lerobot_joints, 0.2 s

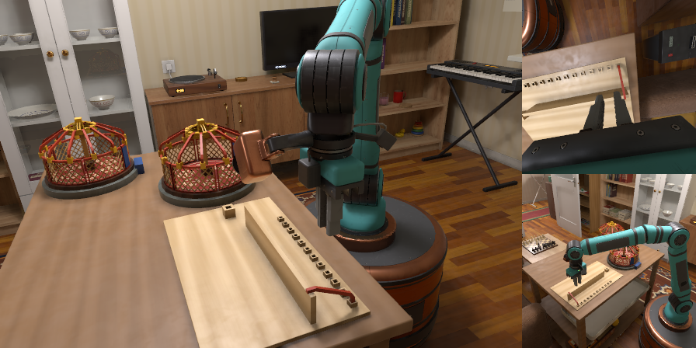R joints -10 14 86 0 79 50, 798 136 158, -1 -1 -100, 65 76 -1, 18. Base. Camera 1317 313 489, -80 -45 -40, -47 88 -6
{"j1.pos": -10.1, "j2.pos": 14.2, "j3.pos": 86.0, "j4.pos": 0.0, "j5.pos": 79.4, "j6.pos": 50.5, "grip.pos": 16, "forward.pos": 0.0, "left.pos": 0.0, "turn_left.pos": 0.0}

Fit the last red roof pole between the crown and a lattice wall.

{"j1.pos": -11.4, "j2.pos": 17.4, "j3.pos": 87.9, "j4.pos": 0.2, "j5.pos": 74.0, "j6.pos": 52.4, "grip.pos": 16, "forward.pos": 0.1, "left.pos": -0.1, "turn_left.pos": 0.0}
